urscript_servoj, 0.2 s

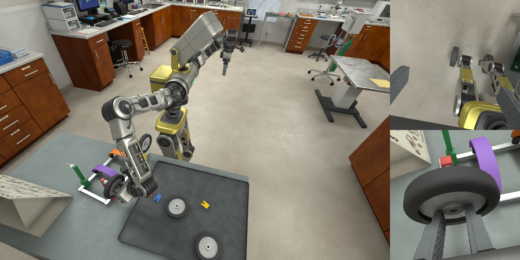R joints 42 121 -98 96 -86 88 -19, -67 -597 157, -78 13 -62, 16 99 0, 25. L joints 117 65 -73 128 -53 113 -107, 267 241 388, 0 0 -100, 0 -100 0, 110. Torso joints 478. Base. Camera 317 -923 883, -14 73 -67, 97 23 5
servoj([0.7325, 2.1080, -1.7168, 1.6826, -1.4969, 1.5348, -0.3271]) # right
rq_move(197) # right
servoj([2.0380, 1.1365, -1.2738, 2.2372, -0.9258, 1.9761, -1.8705]) # left
rq_move(0) # left
set_torso([0.478])
set_base([0.000, 0.000, 0.0000])

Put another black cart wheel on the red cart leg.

servoj([0.7299, 2.1203, -1.7334, 1.6911, -1.4975, 1.5182, -0.3318]) # right
rq_move(255) # right
set_base([0.000, 0.000, 0.0003])
